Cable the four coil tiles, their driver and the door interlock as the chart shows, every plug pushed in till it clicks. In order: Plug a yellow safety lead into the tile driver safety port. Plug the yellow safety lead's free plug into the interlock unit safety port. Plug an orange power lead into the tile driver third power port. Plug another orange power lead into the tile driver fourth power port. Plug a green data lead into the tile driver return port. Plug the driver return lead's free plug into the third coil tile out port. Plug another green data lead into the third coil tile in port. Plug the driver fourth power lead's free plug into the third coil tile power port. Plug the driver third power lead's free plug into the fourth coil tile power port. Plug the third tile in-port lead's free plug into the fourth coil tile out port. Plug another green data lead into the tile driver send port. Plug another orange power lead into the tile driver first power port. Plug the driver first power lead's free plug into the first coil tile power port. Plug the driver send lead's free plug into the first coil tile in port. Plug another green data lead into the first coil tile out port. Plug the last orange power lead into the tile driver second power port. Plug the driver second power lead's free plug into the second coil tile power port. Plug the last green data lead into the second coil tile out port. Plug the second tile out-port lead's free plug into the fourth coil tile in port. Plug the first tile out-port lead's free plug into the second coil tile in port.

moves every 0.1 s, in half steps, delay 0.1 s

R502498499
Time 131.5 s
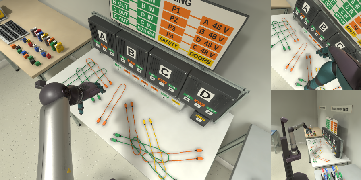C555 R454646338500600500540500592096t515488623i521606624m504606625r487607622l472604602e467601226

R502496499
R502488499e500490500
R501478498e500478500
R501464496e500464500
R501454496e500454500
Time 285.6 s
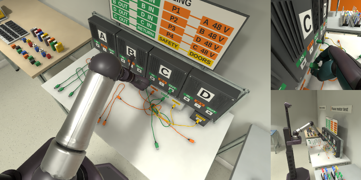C555 R524696403540578548579497439002t515535624i516559625m506545563r490543556l478542551e479593335

R508500508491524518500
R509498506493522517500
R505498504495516511500
hold
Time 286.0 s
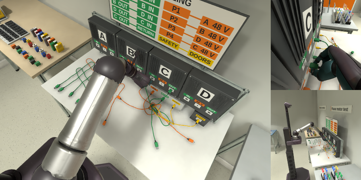C555 R525696404538584539571501430002t516535624i516559625m506545563r490543556l478542551e481597336

R500498500
hold
hold
hold
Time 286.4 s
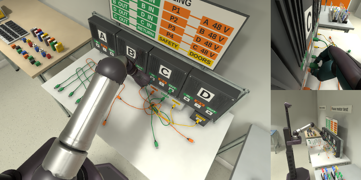C555 R525696405537585537569501428003t516535624i516559625m506545563r490543556l478542551e481598336

hold
hold
R501498496
R504498495
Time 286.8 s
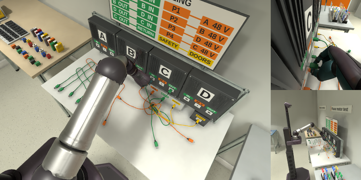C555 R525696405537585537569501428003t516535624i516559625m506545563r490543556l478542551e481598336

hold
hold
hold
hold
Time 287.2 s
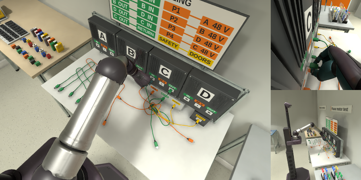C555 R525696404537585537569501428003t516535624i516560626m506545563r490543556l478542551e482598336

hold
hold
Rt501510497i501487495
hold
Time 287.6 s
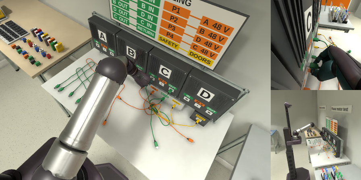C555 R525696404537585537569501428003t516535624i516560626m506545563r490543556l478542551e482598336

hold
hold
hold
hold
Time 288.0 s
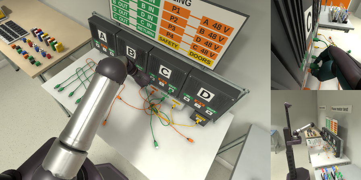C555 R525696404537585537569501428003t514534624i516559625m506545563r490543556l478542551e482598336

hold
hold
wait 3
Rt504511497i502488496
hold
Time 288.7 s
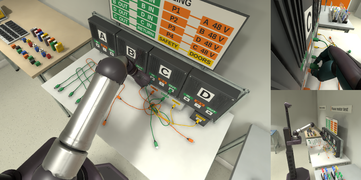C555 R525696404537585537569501428004t514534624i516559625m506545563r490543556l478542551e482598336

R501498498501500502500
R501500496505496505500
R503500497508492508500
R506500500506492508500
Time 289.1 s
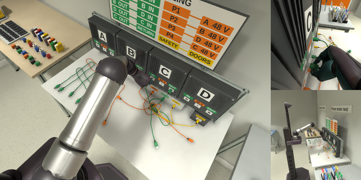C555 R525697404536585538570503429004t515534624i516559625m506545563r490543556l478542551e483597335

R508498502505494505500
R509500506
R508500508
R507500506
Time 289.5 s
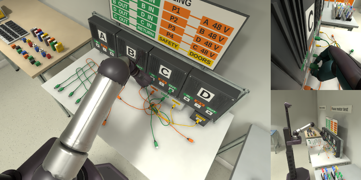C555 R526697405532585541572506431004t515533624i516559625m506545563r490543556l478542551e484596334

hold
Rt503513496i502486495
Rt504515495i503483494
Rt504518494i503481493
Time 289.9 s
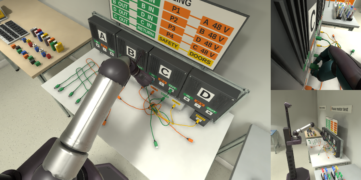C555 R527697406532585541572507431004t514533624i516560625m506545563r490543556l478542551e484597334

Rt505520493i504479491
Rt505522492i504476490
Rt505525490i505474488
hold
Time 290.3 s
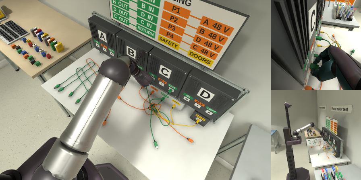C555 R527697406532585541572506431003t514535624i519560626m506545563r490543556l478542551e484597334

Rt505523491i502473488
Rt506520492i503477490
Rt505513496i502485494m500500499
Rt505515495i500481492
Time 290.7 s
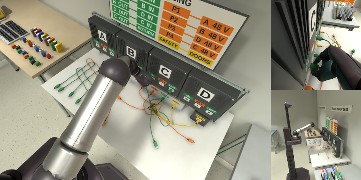C555 R527697405532585541572506431002t515536624i523560626m506545563r490543556l478542551e484597334

Rt504515495i497477490
Rt505513496i501483494
Rt505512497i500484495
Rt503514496i496480492
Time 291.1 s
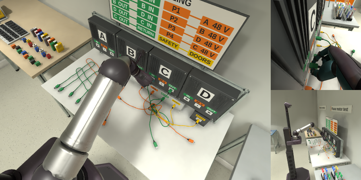C555 R527697406532585541572507431003t516535624i520561626m506545562r490543556l478542551e484597334

Rt504512496i500484494
Rt505515495i502484494
Rt504512496i501487495
Rt504515496i502486495
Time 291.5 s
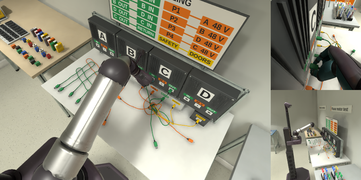C555 R527697406532585542572507431004t515533624i516560626m506545562r490543556l478542551e484597334

R498496499t504517494i502483493m500500501
R496496501t504520493i503480492
Rt505522492i504478491
Rt505524491i505476490
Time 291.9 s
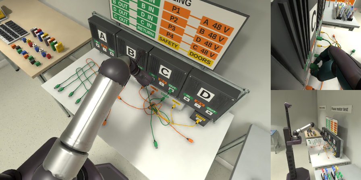C555 R527697406532585541572506431004t515534624i516560625m506545563r490543556l478542551e484597334

Rt504525490i504474488
hold
hold
R501496496
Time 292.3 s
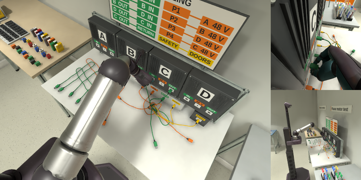C555 R526697406532585541572506431003t516534624i517560626m506545563r490543556l478542551e484597334

R504496495
hold
hold
hold
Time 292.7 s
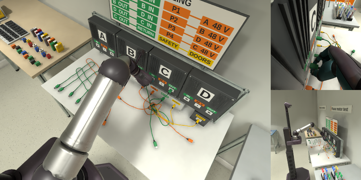C555 R527697406532585541572507431003t515534624i517560626m506545563r490543556l478542551e484597334

hold
hold
hold
hold
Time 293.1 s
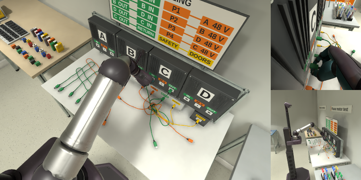C555 R527697406532585541572507431003t515534624i517560626m506545563r490543556l478542551e484597334

Rt505522492i503476490
Rt506528488i505471485
R501498496t505524491i504474488
R503498497t505523491i504476489
R504498499t505526489i505473487
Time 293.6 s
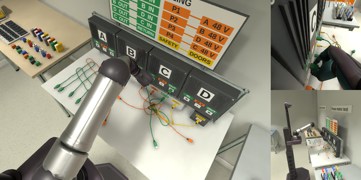C555 R527697406532585542572507431004t515534624i516559625m506545563r490543556l478542551e484597334

R505498504t506529487i505470485
R507496512i503469484
R506498516
R508498517
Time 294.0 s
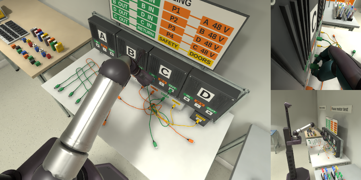C555 R527697407532585541572506431003t513535624i516560625m506545563r490543556l478542551e484598334

R507498519
R508498517
R506498516
Rt510528488i506469485
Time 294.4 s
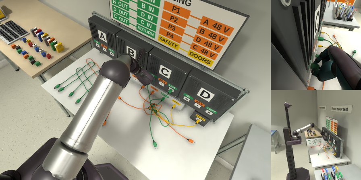C555 R528697408532586541572506431002t512535624i515560625m506545563r490543556l478542551e484600335

hold
hold
R501498502t510524490i506471487
R499498496t504511497i502486496
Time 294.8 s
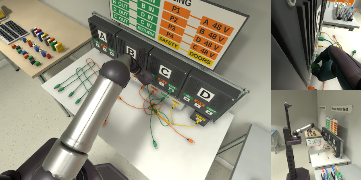C555 R528697408532586541572506431002t512536623i515561626m506545563r490543556l478542551e484600335

Rt500499500i500501500
R497496495t500498500i500502500
R492486490t500496500i500504500
R483472479t501492500i500506499m500500502r500499502l500499501
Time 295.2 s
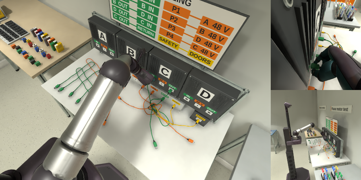C555 R528697408532585541572507431006t512534624i515564626m506545563r490543556l478542551e484598335

R462458456t502493500m500499506r500498506l500498505
R443450437500498500500i500502499m500499504r500499504l500498504
R431458427500494500500m500499507r500497504l500500504
R430470429501488498500r500498504l501499504
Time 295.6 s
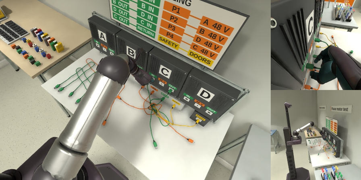C555 R522691402532585542573507432015t514527624i515569625m506544567r490542560l478540555e483587330

R439492444501478498500t501500501m500500505l501499504
R447510459501468498500
R457524474499458498500m500500502r500500502
R464532482499452498500l500500501
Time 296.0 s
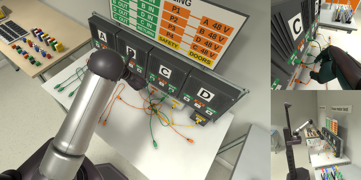C555 R512689394527584546581506441015t515526625i515568625m507544573r490539564l479539559e480580326

R468536489501450498500r500501501
R469538492501450498500
R471540492501450498500
R471540492501448498500
